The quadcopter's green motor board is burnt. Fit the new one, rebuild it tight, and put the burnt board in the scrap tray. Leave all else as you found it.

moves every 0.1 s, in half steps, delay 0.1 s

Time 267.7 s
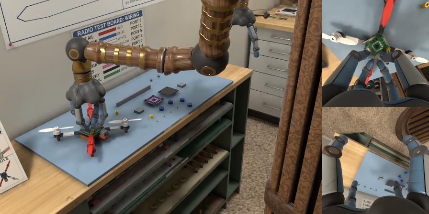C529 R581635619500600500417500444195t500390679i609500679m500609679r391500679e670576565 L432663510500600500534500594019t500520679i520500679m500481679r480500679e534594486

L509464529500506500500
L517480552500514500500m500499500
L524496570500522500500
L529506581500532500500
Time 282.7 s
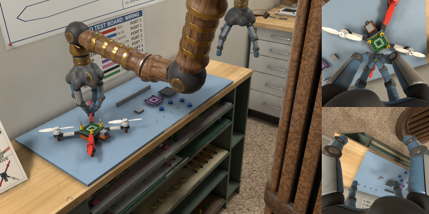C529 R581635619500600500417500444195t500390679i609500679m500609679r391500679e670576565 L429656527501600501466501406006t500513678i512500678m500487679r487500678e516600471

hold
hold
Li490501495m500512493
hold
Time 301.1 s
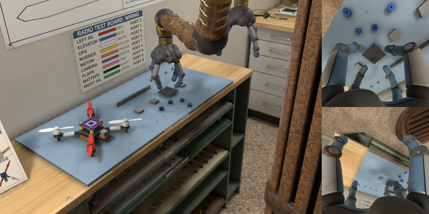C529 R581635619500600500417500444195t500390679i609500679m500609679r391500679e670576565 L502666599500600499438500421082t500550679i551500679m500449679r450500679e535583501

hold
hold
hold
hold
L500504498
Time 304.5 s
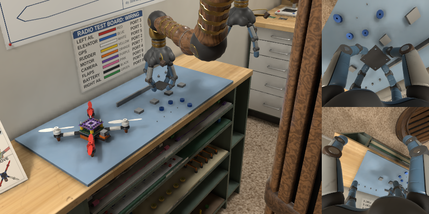C529 R581635619500600500417500444195t500390679i609500679m500609679r391500679e670576565 L492666592500600501440501420064t500543679i542500678m500459679r458500678e533587496

L420488430498498500500
L420486430
L420486430500498500500
L420486430500496500500
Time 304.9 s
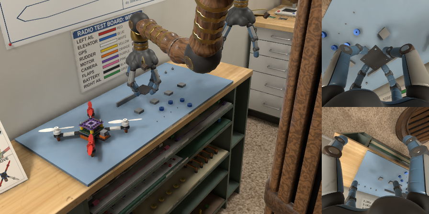C529 R581635619500600500417500444195t500390679i609500679m500609679r391500679e670576565 L474663577500600501440501420064t500543679i542500678m500459679r458500678e528593488

L420486430
L420486432498498500500e477504490
L420486430498498500500e476502494
L420486432500496500500
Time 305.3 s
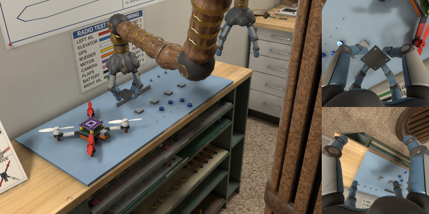C529 R581635619500600500417500444195t500390679i609500679m500609679r391500679e670576565 L457660563501600501442501419064t500543679i542500678m500459679r458500678e523596482

L422486430
L422486430
L426488435498498500500
L433490442
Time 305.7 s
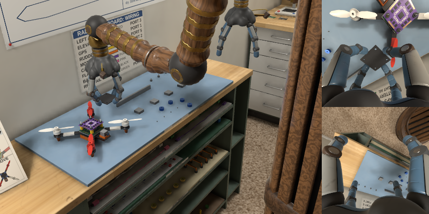C529 R581635619500600500417500444195t500390679i609500679m500609679r391500679e670576565 L438657547501600501444501417064t500543679i542500678m500459679r458500678e515597478

L444494451500498502500
L457496462e486494505
L472496473
L485496485
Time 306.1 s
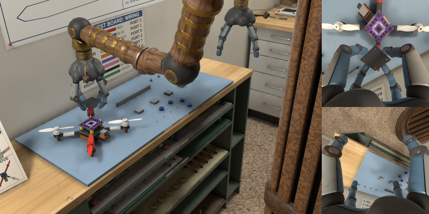C529 R581635619500600500417500444195t500390679i609500679m500609679r391500679e670576565 L428656539501600501444501417064t500543679i542500678m500459679r458500678e512596477

L493498491
L496500496
hold
hold
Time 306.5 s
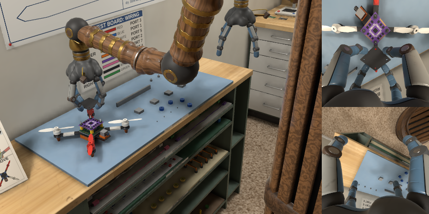C529 R581635619500600500417500444195t500390679i609500679m500609679r391500679e670576565 L427656538500600500444500417064t500543679i542500678m500459679r458500678e511596477

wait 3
L501500490
L504502480
L507504465
L509506451500498500500
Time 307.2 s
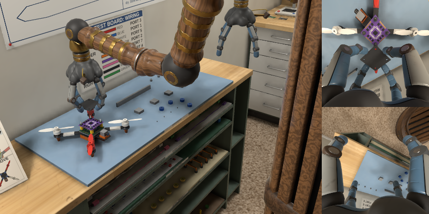C529 R581635619500600500417500444195t500390679i609500679m500609679r391500679e670576565 L428657534500600500444500417064t500543679i542500678m500459679r458500678e512598474

L512510439
L514512433
L512514441
L508516457
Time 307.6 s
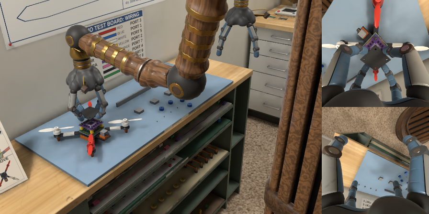C529 R581635619500600500417500444195t500390679i609500679m500609679r391500679e670576565 L430659523500600500445500416064t500543679i542500678m500459679r458500678e515602465

L504516476
L501514490
L498508496
L498504498
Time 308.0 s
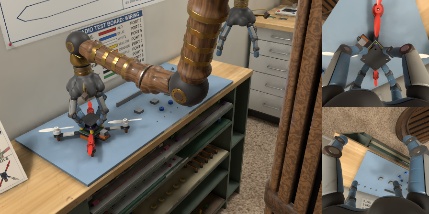C529 R581635619500600500417500444195t500390679i609500679m500609679r391500679e670576565 L431662519500600500445500416064t500543679i542500678m500459679r458500678e516604460

L500502498
L500502498
hold
hold
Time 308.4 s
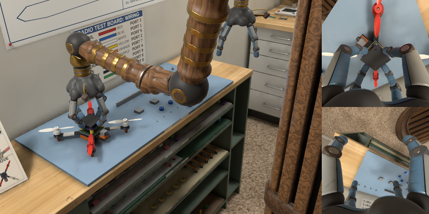C529 R581635619500600500417500444195t500390679i609500679m500609679r391500679e670576565 L431663519500600500445500416064t500543679i542500678m500459679r458500678e516604460

L498498496
hold
L500500496
L502500496
hold
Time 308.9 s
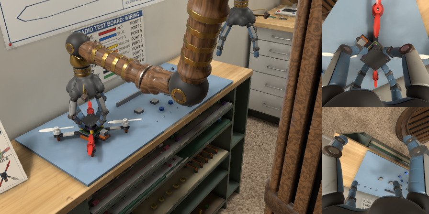C529 R581635619500600500417500444195t500390679i609500679m500609679r391500679e670576565 L431663519500600500445500416064t500543679i542500678m500459679r458500678e516604460

L502498498m499506499r504500500
L500500500
hold
hold
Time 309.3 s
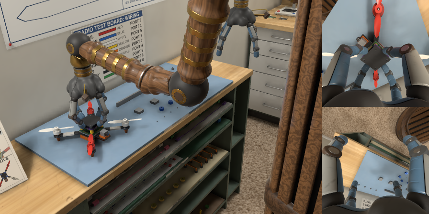C529 R581635619500600500417500444195t500390679i609500679m500609679r391500679e670576565 L431663519500600500445500416064t500543679i542500678m500459679r458500679e516604460

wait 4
L500502496
L500504496
L500506498
L498506498t500497499i497500499m500504498
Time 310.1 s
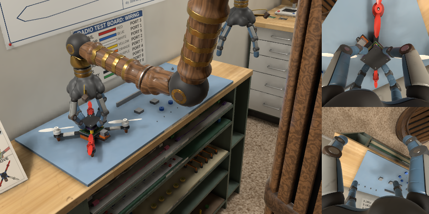C529 R581635619500600500417500444195t500390679i609500679m500609679r391500679e670576565 L431663519500600500445500416064t500543679i542500678m500459679r458500679e516604460

L498506498t500499500i499500500m500502500r501500500
L500506498t500501500i501500500m500499500r499500500
Lt500501500i501500500m500499500r498500500
Lt500502500i502500500m500498500r498500500
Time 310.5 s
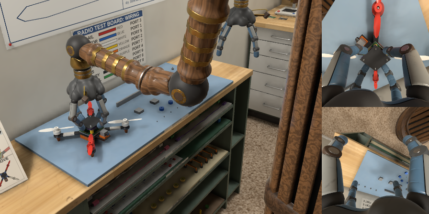C529 R581635619500600500417500444195t500390679i609500679m500609679r391500679e670576565 L431665519500600500445500416066t500544679i543500679m500458679r457500680e516604460

Lt500503500i503500500m500497500r497500500
Lt500505500i505500500m500493500r494500500
Lt500503500
Lr497500499
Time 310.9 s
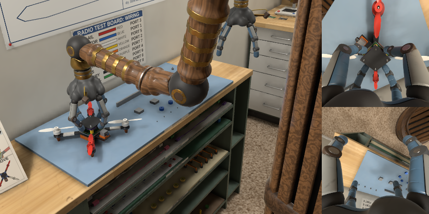C529 R581635619500600500417500444195t500390679i609500679m500609679r391500679e670576565 L431665519500600500445500416073t500547679i546500679m500455679r454500680e516604460

L500496496
L500494496
L500488498
L500478498m500500499
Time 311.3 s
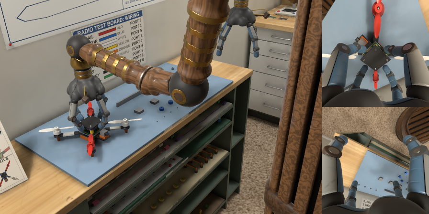C529 R581635619500600500417500444195t500390679i609500679m500609679r391500679e670576565 L431664519500600500445500416078t500548679i549500679m500451679r451500679e516604460

L500470498t500494499i496500500m500506499r505500500
L498466498500498500500t500489500i490500500m500512500r510500500
L515468507500494498500t500488500i489500500r511500500
L547476531500486498500t500489500i489500500m500512500r512500500e517500512
